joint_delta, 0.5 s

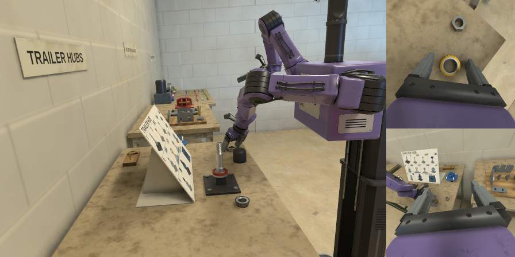R joints 152 4 -86 132 135 -140 86, 301 -470 318, 87 39 -30, 41 -91 1, 94. L joints 98 -15 62 85 56 45 49, 407 -242 19, 30 -45 -84, -83 -56 0, 77. Torso joints 765. Base. Camera 511 990 461, 6 -96 -26, -100 -4 -7

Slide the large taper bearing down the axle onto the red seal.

L508504505507504504498464 B500500500
